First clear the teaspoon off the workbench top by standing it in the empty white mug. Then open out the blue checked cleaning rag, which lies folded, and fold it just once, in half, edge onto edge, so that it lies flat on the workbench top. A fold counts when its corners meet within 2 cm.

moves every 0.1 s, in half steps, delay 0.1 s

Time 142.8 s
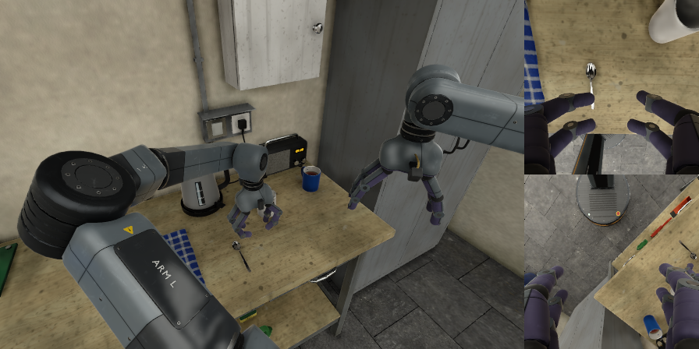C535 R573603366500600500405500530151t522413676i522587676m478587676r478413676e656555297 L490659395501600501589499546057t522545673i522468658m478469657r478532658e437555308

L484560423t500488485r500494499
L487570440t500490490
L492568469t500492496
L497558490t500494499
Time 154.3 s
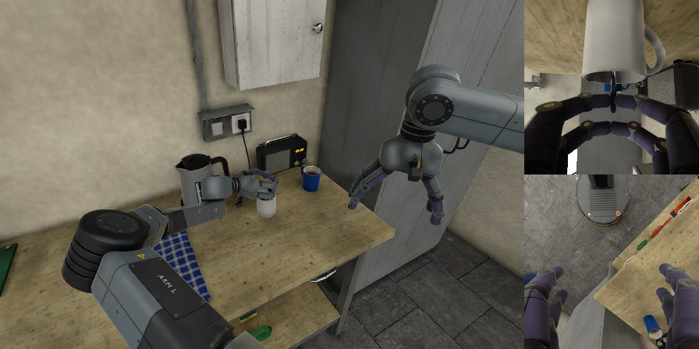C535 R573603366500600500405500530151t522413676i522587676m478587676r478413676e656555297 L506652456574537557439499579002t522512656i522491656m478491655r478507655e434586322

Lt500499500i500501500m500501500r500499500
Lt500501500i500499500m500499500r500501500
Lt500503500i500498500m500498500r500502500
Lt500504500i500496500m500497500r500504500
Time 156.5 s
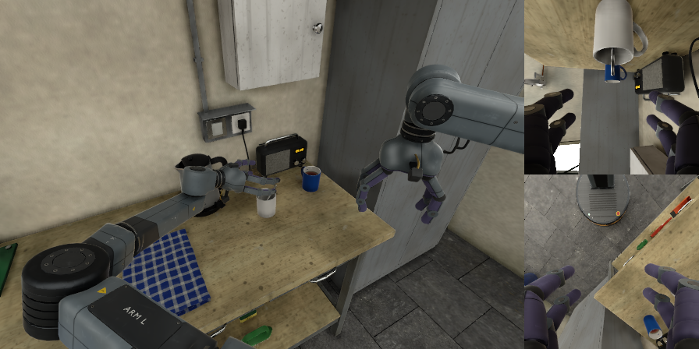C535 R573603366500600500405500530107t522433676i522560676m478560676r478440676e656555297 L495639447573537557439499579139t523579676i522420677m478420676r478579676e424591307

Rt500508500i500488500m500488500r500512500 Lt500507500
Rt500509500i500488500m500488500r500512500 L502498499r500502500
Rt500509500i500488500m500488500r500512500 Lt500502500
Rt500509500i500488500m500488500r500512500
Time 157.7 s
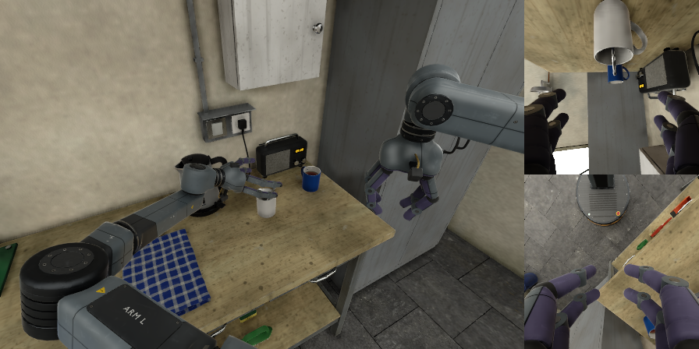C535 R573603366500600500405500530042t522467676i522528675m478528675r478472675e656555297 L496638445574539554444491583150t523585676i522416676m478416676r478585676e424590307

Rt500503501i500504501m500504501r500496501 L502496489507510510500e500496500
Rt500502500 L502494489508510511500e500494500
L501498487509510513500e499490496
L501496487510512515500
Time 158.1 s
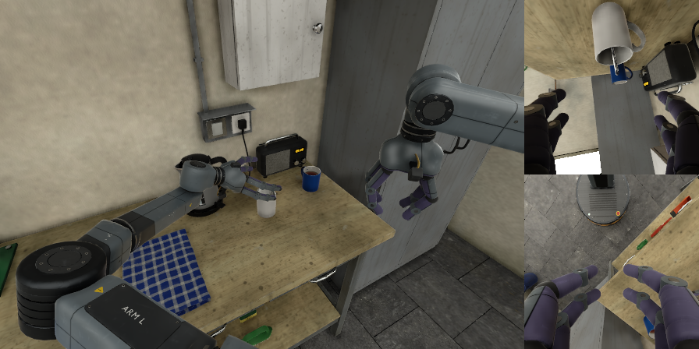C535 R573603366500600500405500530041t522469676i522529676m478529676r478471676e656555297 L497637443575542551451482585150t523585676i522416676m478416676r478585676e424589306

L500496486510514515500
L498498484509514516500
L496500481510514517500e498490494
L494498482513514518500e499486496
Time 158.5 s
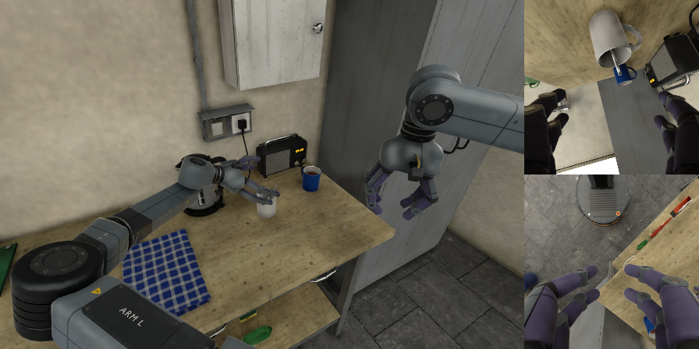C535 R573603366500600500405500530042t522469676i522530676m478530676r478470676e656555297 L496637439574548547465468588150t523585676i522416676m478416676r478585676e424587305

L493498480513516518500
L491500480511516519500
L486502480509516520500
L485502479509518520500
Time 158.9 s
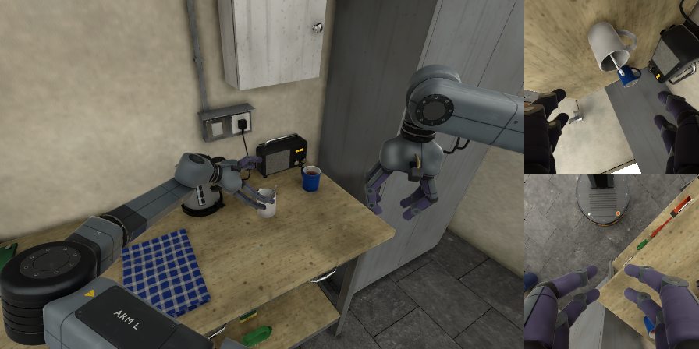C535 R573603366500600500405500530042t522469676i522530676m478530676r478470676e656555297 L494637435573553544479457588150t523585676i522416676m478416676r478585676e423586304

L482502478512518521500
L479504478511518522500
L477506475511518522500e496492488
L474508474511518522500e495494486
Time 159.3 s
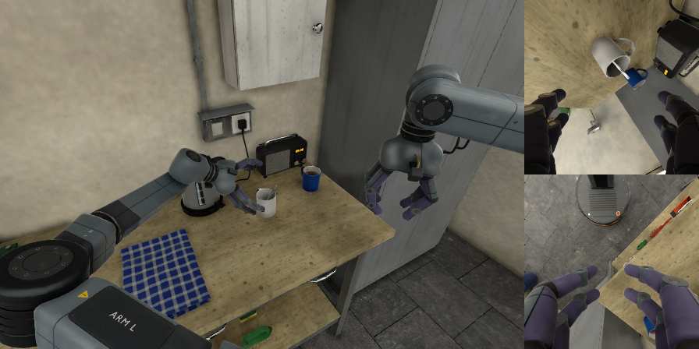C535 R573603366500600500405500530042t522469676i522530676m478530676r478470676e656555297 L490639430569561539499448585150t523585676i522416676m478416676r478585676e423583302

L473508475509518523500e496494488
L465508475509518523500e496492483
L464510474509518523500e496494483
L463510475507518524500e494496482
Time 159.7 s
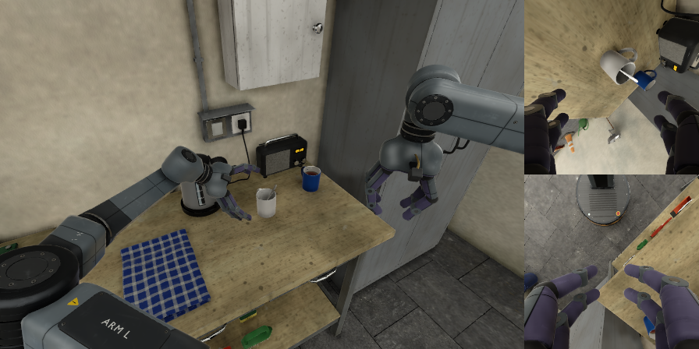C535 R573603366500600500405500530042t522469676i522530676m478530676r478470676e656555297 L483641425563570535519442579150t523585676i522416676m478416676r478585676e422582298

L460512475506518523500e495498486
L457512474506518523500e494498482
L456514472505518524500e494500482
L455512471505518524500e494500482
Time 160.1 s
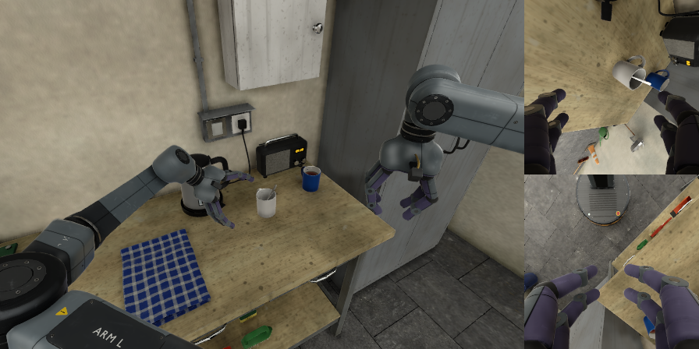C535 R573603366500600500405500530042t522469676i522530676m478530676r478470676e656555297 L473644419554578532540443572150t523585676i522416676m478416676r478585676e420581294

L452512470503516522500e494502482
L452514470502516520500e494504482
L450516471501516522500e494504482
L450516471501516522500e494506482
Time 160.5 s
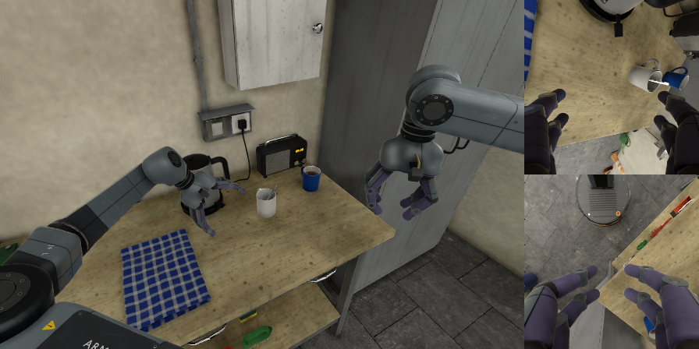C535 R573603366500600500405500530042t522469676i522530676m478530676r478470676e656555297 L462647412544585528558449564150t523585676i522416676m478416676r478585676e419581289

L450516471499516520500e494508482
L451518469499516520500e494508482
L451518469498514518500e494508482
L452516470498514518500e494510482
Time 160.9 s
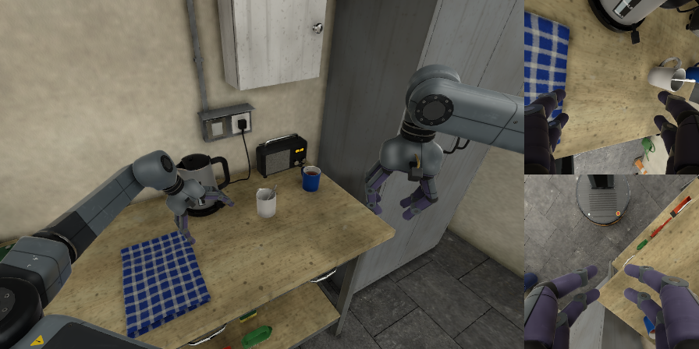C535 R573603366500600500405500530042t522469676i522530676m478530676r478470676e656555297 L449652405533592523574460555150t523585676i522416676m478416676r478585676e418582284

L453516472497514517500e495512486
L456518470496514515500e495516486
L456520470496514515500e496514483
L459518470496512515500e496514483
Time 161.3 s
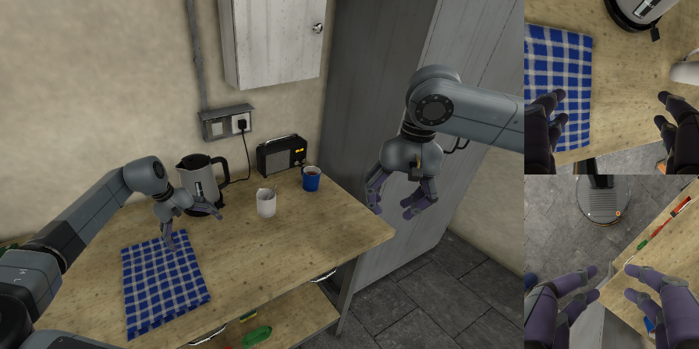C535 R573603366500600500405500530042t522469676i522530676m478530676r478470676e656555297 L440656399525595519582469548150t523585676i522416676m478416676r478585676e417585281

L460518472496512515500e496514488
L463518472495512513500e497510490
L464518474494510512500e497512490
L468516476495510511500e497514490
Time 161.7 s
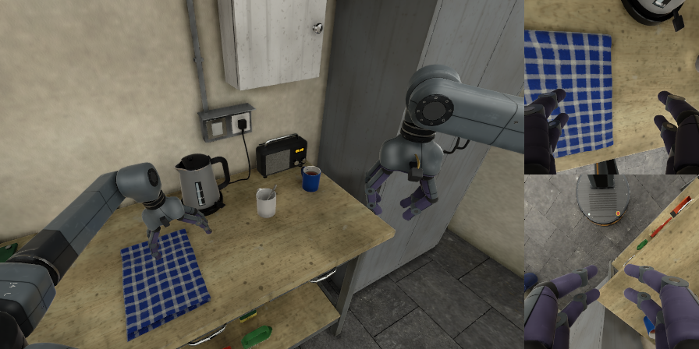C535 R573603366500600500405500530042t522469676i522530676m478530676r478470676e656555297 L430660392516598514589480541150t523585676i522416676m478416676r478585676e416587278

L471516476495510511500e497514490
L473516475494510509500e497516490
L474516477494510509500e498514494
L475516479494510509500e498516494
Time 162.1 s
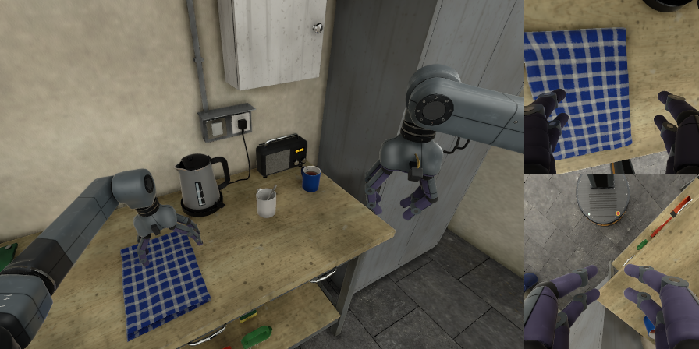C535 R573603366500600500405500530042t522469676i522530676m478530676r478470676e656555297 L424664387510599509593488534150t523585676i522416676m478416676r478585676e415590275

L479514481495508506500e499514491
L483512483495506506500e499508496
L483514483495506506500e499510498
L485512486496506505500e499510496
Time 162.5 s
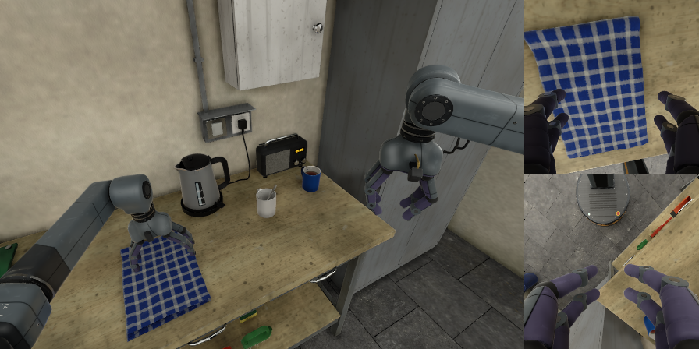C535 R573603366500600500405500530042t522469676i522530676m478530676r478470676e656555297 L419667382505600505596494528150t523585676i522416676m478416676r478585676e415593274

L486510488496506505500e499508496
L489510488495506503500e499514498
L491506491497504502500e499510496
L493506490498504504500e499506496
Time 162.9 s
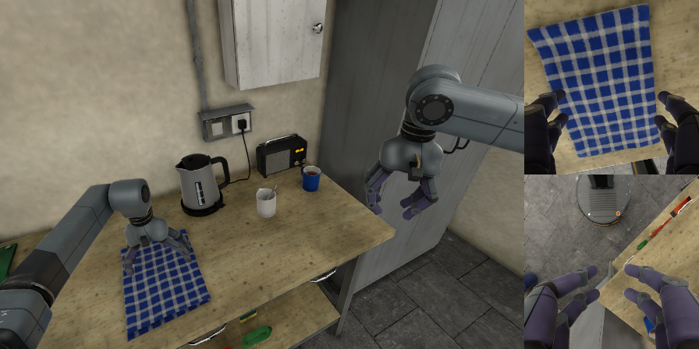C535 R573603366500600500405500530042t522469676i522530676m478530676r478470676e656555297 L416670380502600502597497524150t523585676i522416676m478416676r478585676e415596273

L494506492498504504500e499504496
L497504495498502501500e500504500
L497502495498502501500e498506501
L498502497e501502502
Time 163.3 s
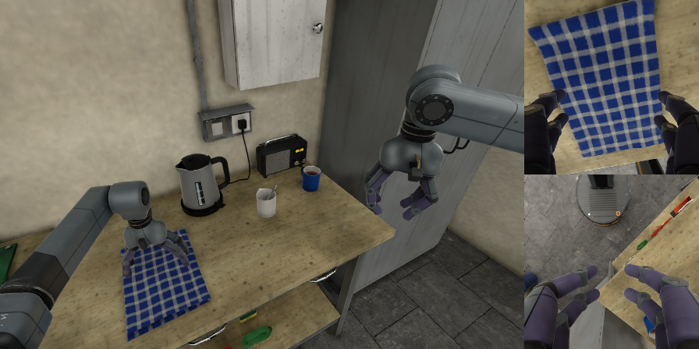C535 R573603366500600500405500530042t522469676i522530676m478530676r478470676e656555297 L414671378500600500598500522150t523585676i522416676m478416676r478585676e415597272

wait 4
Lt500501500i500499500m500499500r500501500
Lt500502500i500498500m500498500r500502500
Lt500502500i500497500m500497500r500502500
Lt500502500r500502500
hold
hold
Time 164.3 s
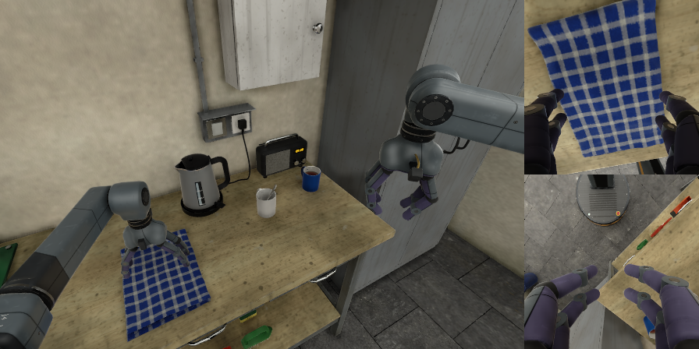C535 R573603366500600500405500530042t522469676i522530676m478530676r478470676e656555297 L414671378500600500598500522151t523588676i522412676m478412676r478588676e415597272

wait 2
L500522500
L500542497
L500540497
L500528500
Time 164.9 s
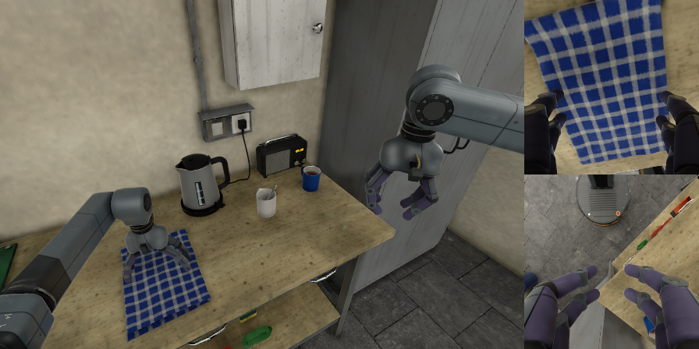C535 R573603366500600500405500530042t522469676i522530676m478530676r478470676e656555297 L414678378500600500598500522151t523588676i522412676m478412676r478588676e415597273

L500514500500500500500
hold
hold
hold
hold
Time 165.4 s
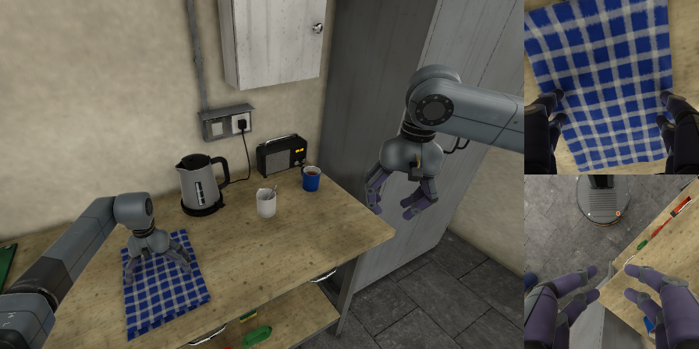C535 R573603366500600500405500530042t522469676i522530676m478530676r478470676e656555297 L414680378500600500598500522151t523588676i522412676m478412676r478588676e415597273

L500502500
L501506502
L503508500
L502508499
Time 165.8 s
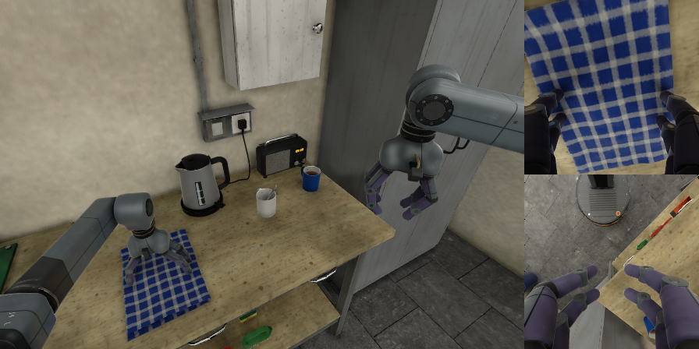C535 R573603366500600500405500530042t522469676i522530676m478530676r478470676e656555297 L414681378500600500598500522151t523588676i522412676m478412676r478588676e415597273

L500508500
L500508500
L500508500
L500508500
